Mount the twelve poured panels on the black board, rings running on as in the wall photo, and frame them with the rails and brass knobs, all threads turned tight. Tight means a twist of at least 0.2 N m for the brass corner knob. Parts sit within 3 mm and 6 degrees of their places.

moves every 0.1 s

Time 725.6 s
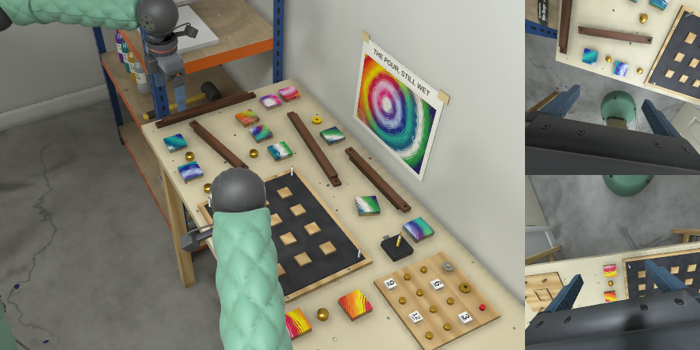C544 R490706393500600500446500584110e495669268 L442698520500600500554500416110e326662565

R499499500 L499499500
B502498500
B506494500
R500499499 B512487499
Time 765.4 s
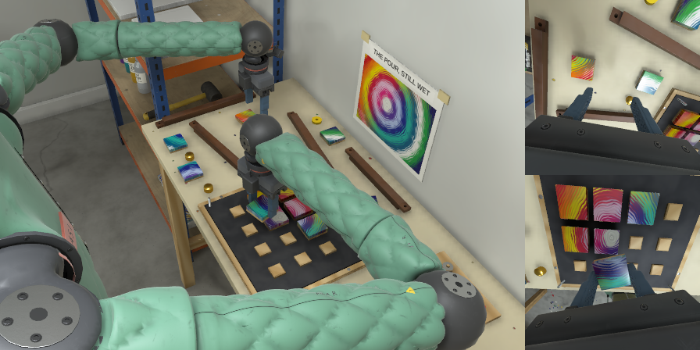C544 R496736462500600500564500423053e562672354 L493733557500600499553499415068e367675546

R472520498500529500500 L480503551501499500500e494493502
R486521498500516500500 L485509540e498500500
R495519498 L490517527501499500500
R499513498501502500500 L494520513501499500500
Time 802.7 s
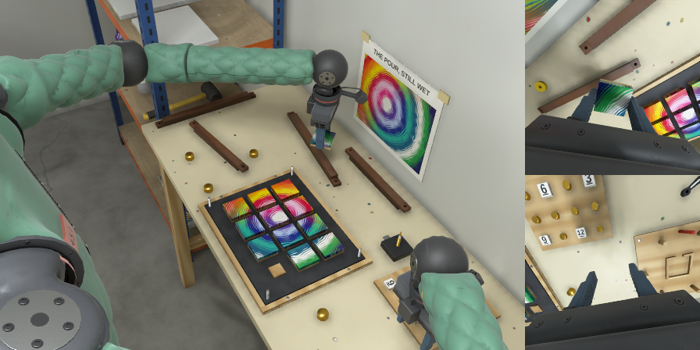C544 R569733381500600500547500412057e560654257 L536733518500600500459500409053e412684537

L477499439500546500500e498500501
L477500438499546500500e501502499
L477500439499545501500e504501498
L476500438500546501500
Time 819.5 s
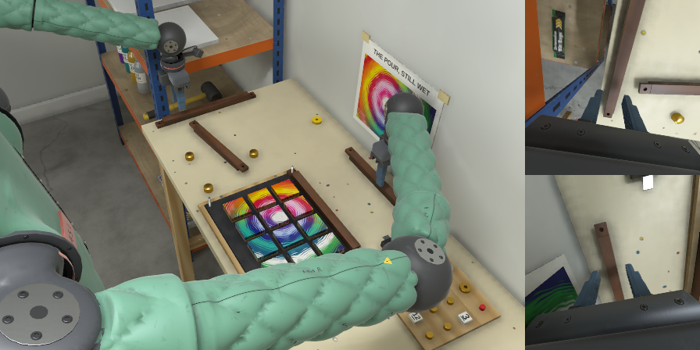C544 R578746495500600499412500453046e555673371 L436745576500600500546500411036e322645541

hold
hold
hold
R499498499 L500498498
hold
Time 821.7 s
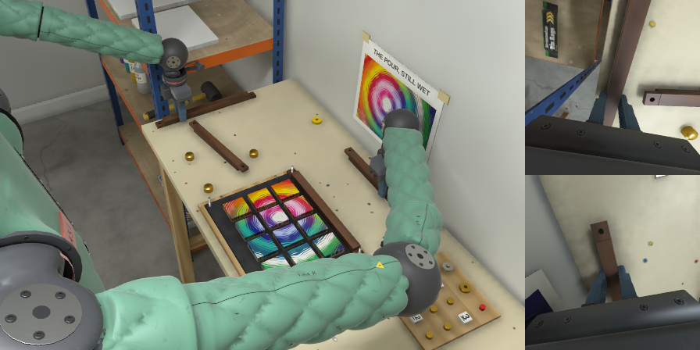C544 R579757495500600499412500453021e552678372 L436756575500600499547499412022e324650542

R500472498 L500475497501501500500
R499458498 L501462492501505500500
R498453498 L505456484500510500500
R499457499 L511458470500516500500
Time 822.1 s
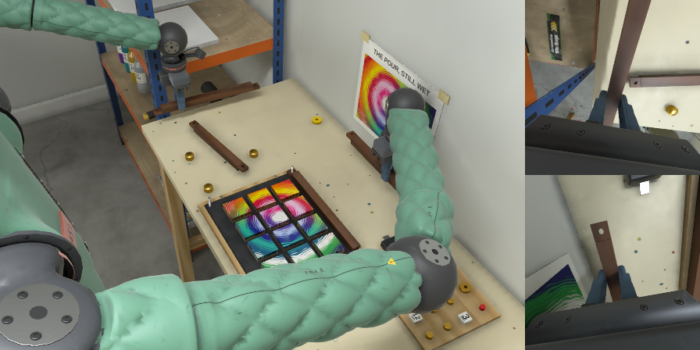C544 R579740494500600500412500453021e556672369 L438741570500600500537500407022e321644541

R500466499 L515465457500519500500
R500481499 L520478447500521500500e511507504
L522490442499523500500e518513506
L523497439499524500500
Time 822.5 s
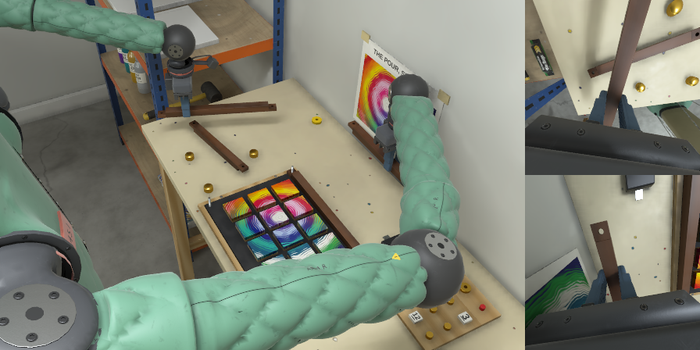C544 R579733495500600499412500453021e558667369 L447733548500600500505500400022e323644542

L523499438500524500500
L522498437500524500500
L522498438500523499500
L522498437500523499500
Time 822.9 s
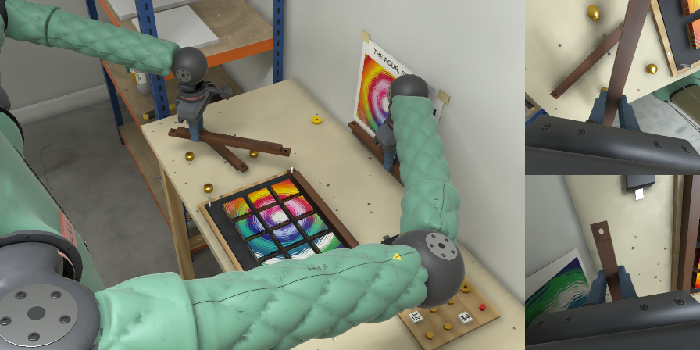C544 R579733495500600499412500453021e558667369 L457733521500600500470500405022e333654544

L522498438500523500500e539531505
L522498440499523500500e542530504
L522499440499523500500e544530503
L522499439500523500500
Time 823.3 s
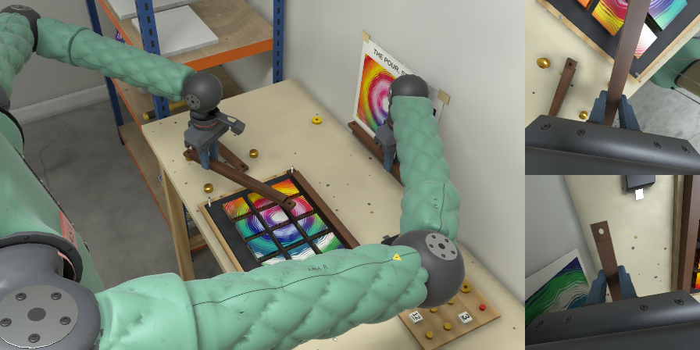C544 R579734495500600499412500453021e558668369 L466733495500600500439500421022e349666546

L522498440500523500500
L520498445499522500500
L517500451499520499500
L512508464500517499500
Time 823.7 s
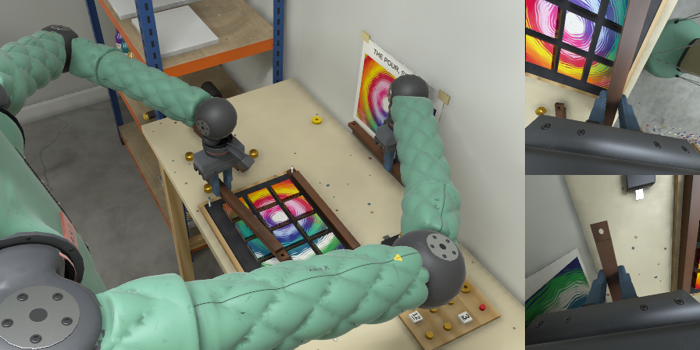C544 R579734495500600500412500453021e558667370 L475734473500600500417500444022e369678545

L507515477500513500500
L503515489500507500500
L500509497
L499506499
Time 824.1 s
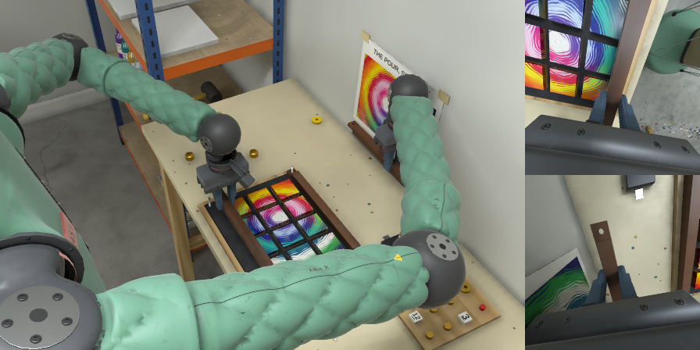C544 R579733495500600499412500453021e558667370 L476740470500600500412500452022e375683543

L500505499
L500504498
L500503498
L500502499
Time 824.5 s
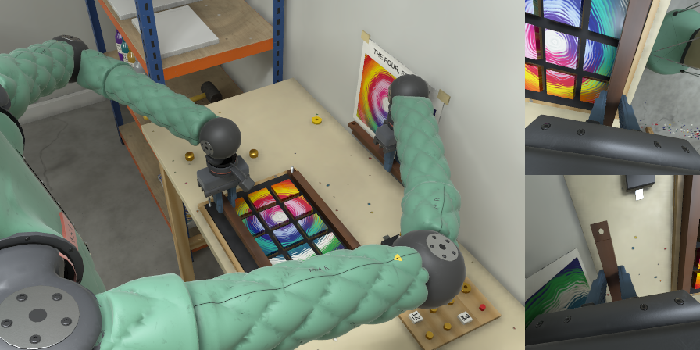C544 R579734495500600500412500453021e558668369 L476742469500600500412500452022e374684542

L500501499
hold
L499499498
hold
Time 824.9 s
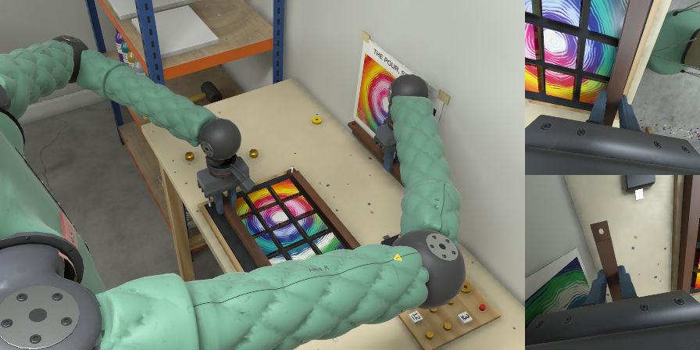C544 R579733495500600500412500453021e558668370 L476743469500600500412500452022e374684542

L500499499
L500499499
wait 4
R499497499 L499499498
hold
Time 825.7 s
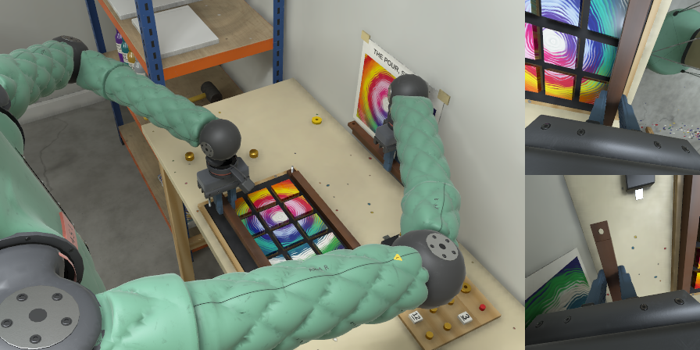C544 R579733495500600500412500453021e558667370 L476743469500600500412500452022e374685542

hold
R499498498
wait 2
L497499497500501500500
L494501495
L492502494500501500500
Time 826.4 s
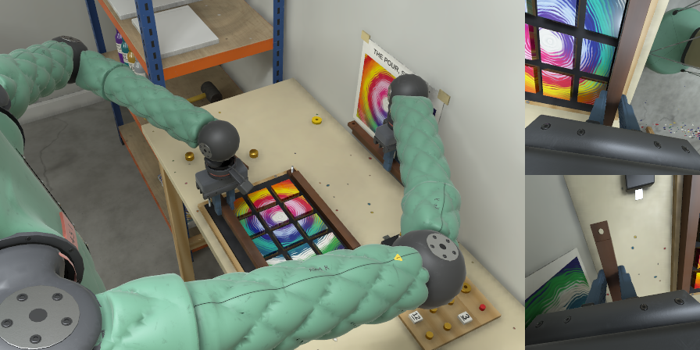C544 R579733495500600500412500453021e558667369 L475744469500600500412500453022e373685542

L492502494
L495503496
L499505498
L500505499
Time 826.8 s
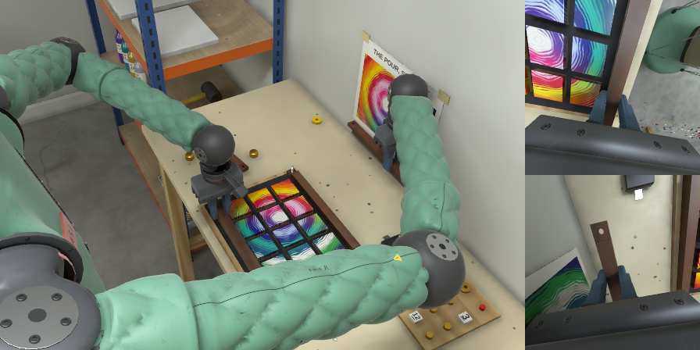C544 R578733495500600500412500453021e558667369 L473746467500600500412500453022e372686542

L500505499
L500505499
L500506498e502500500
L499506498
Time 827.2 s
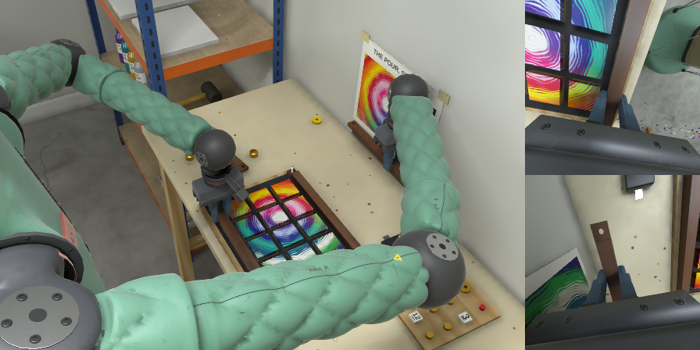C544 R578733495500600500412500453021e558667370 L473749468500600500412500453022e372686541

L499506498
L500504499
hold
hold
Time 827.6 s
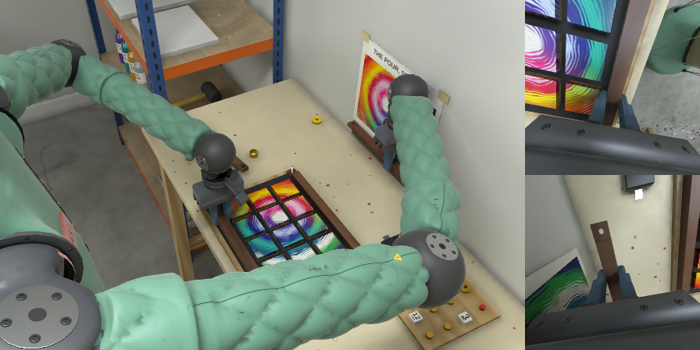C544 R578733495500600500412500453021e558667370 L473751468500600500412500453022e372686541

hold
L498502497
L497506497
L497506498
L498505498499500500510
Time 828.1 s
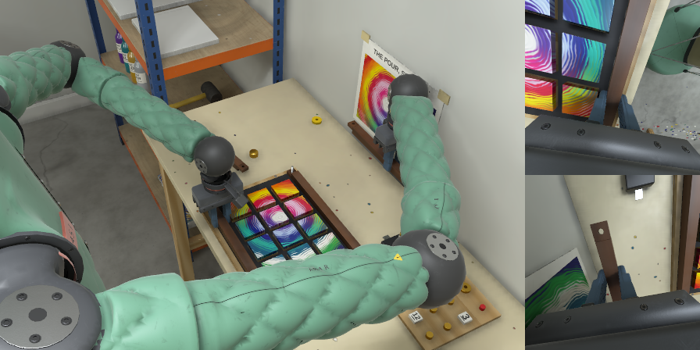C544 R579733495500600500412500453021e558667369 L473753467500600500412500453022e371687541

L498502498500500500508
hold
hold
hold
hold
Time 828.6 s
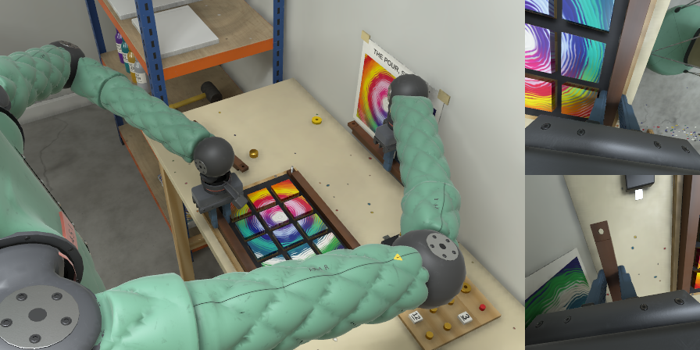C544 R579733495500600500412500453021e558667370 L473754467500600500412500453022e371687541

hold
hold
L500497499
L500487498
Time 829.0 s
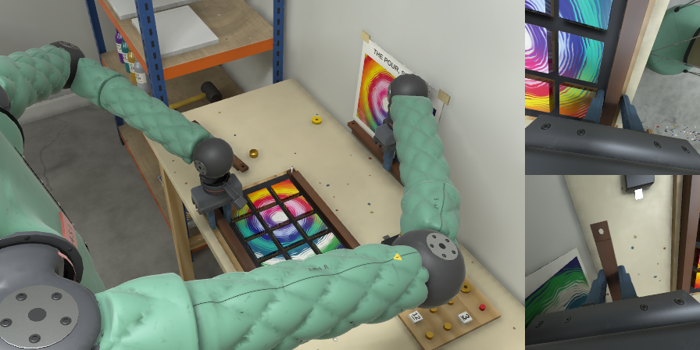C544 R578733495500600500412500453021e558667370 L472754467500600500412500453030e371687541

R498498499500499500500 L500474499
R493498499500494500500 L499464505500499500500
R485498500500487500500 L497459514500497500500
R472498503501479500500 L494463528500497500500
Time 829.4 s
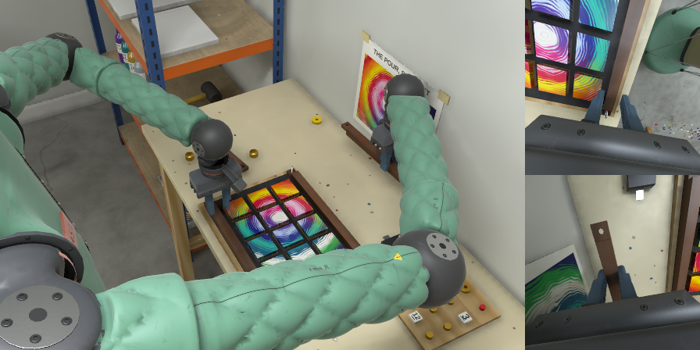C544 R575733495500600499417500445021e558667370 L472740470500600500413500451030e370681543

R460498505501473500500 L492473540500497501506
R448499506500471500500 L491485552500496501500
R442498508500470500500 L490494559500496500500
R439498508500470500500 L490498561500496500500
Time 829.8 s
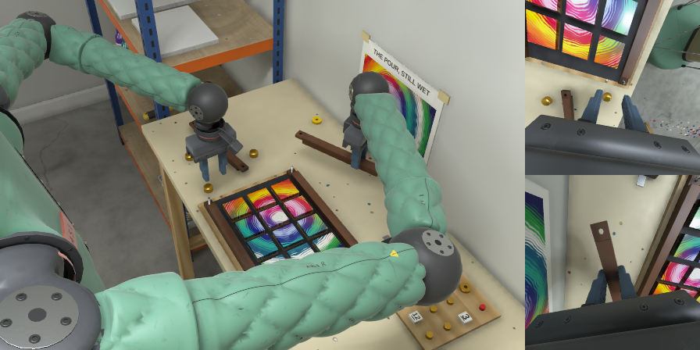C544 R555733498501600500447500415021e556668372 L468733492500600500415500447036e355669546

R441498507500471500500 L490499559500497500500
R440499507500471501500 L490499560501497500500
R442499507500472501500 L490498558501496500500
R441498507500472501500 L491498553500496500500e485484500
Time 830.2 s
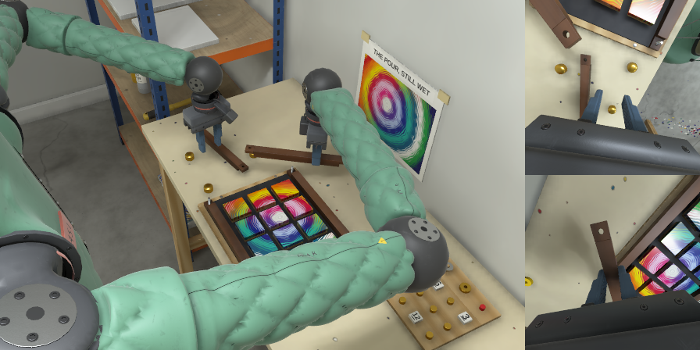C544 R529733502501600500488500401021e553668377 L464734518499600499418499442036e342659546

R441498508500471500500 L492498547500497500500
R445499507500470500500 L494498534501497500500
R454501505500472500500 L496498519501496500500
R468510503500477501500 L499498507
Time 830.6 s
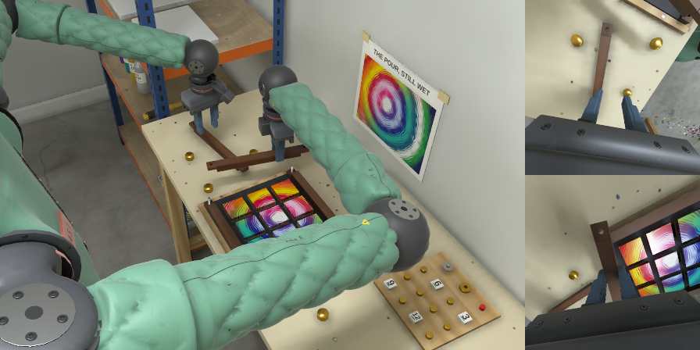C544 R506734506501600500531500405021e548668386 L461734534499600499421499438036e338654546

R481518501500483501500
R491516499500491501500
R497510499500497500500
R500506499
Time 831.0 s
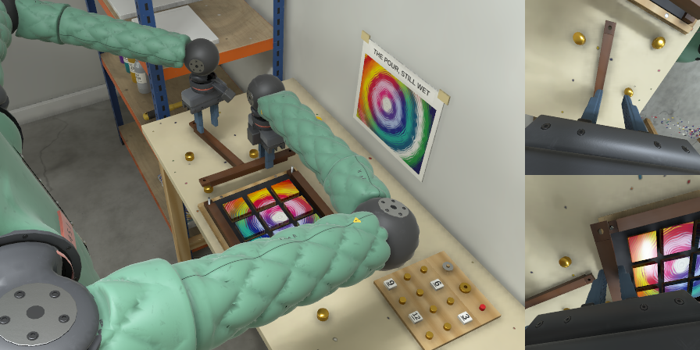C544 R501741506500600500546500411021e546671388 L461734534499600500422499438036e338654546

R500505499
R500503499
R499502498
R499502498
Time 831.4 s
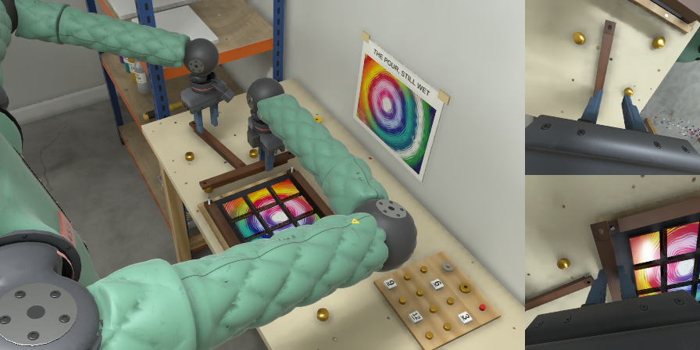C544 R501743506500600500546500411021e545672389 L461734534499600500422499438036e338654546

R500501498
R500500499
hold
R499499499
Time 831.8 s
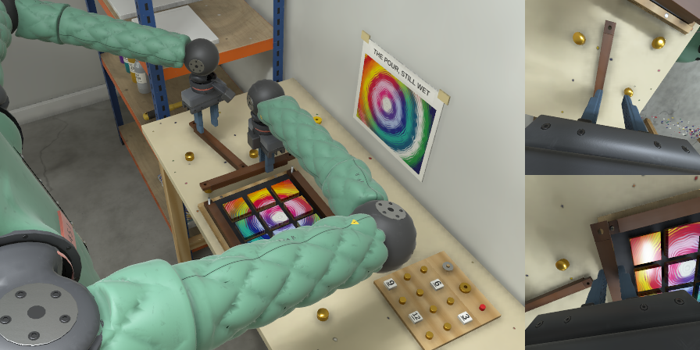C544 R501744506500600500546500411021e545672389 L461734534499600500422499438036e338654546

hold
hold
R500498498
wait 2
R501502495
R503505491500499500500
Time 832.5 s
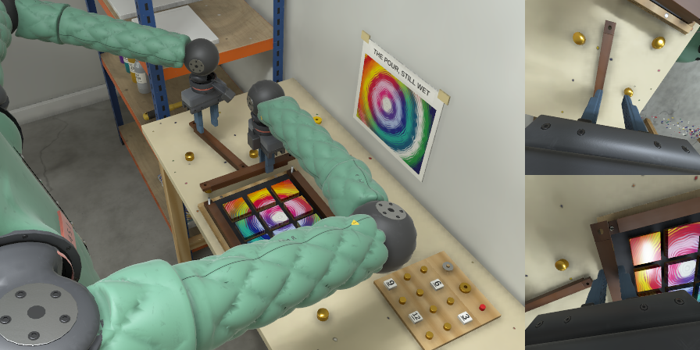C544 R501745506500600500546500411021e545672388 L461734534499600500422499438036e338654546

R504506489
R504505490500499500500
R502505494
R500505497
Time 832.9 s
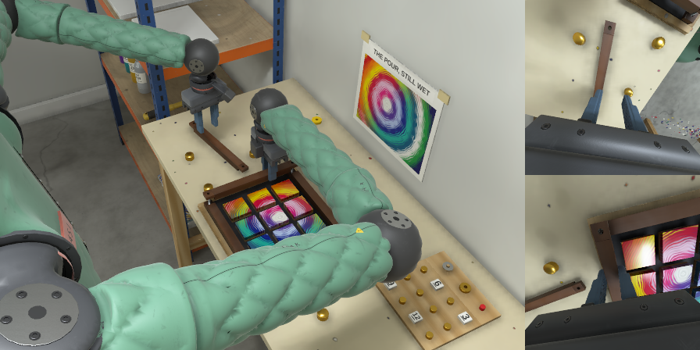C544 R503748502500600500547500412021e547674385 L461733534499600500422499438036e338654546

R499505499
R500504500
R500503501
R501502501
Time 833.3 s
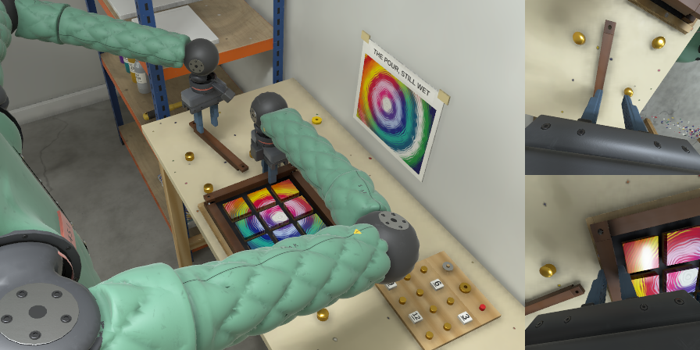C544 R503751503500600500547499412021e546675385 L461734534499600500422499438036e338654546

R500502501
R500502500
R498502499501500500500
R496502498
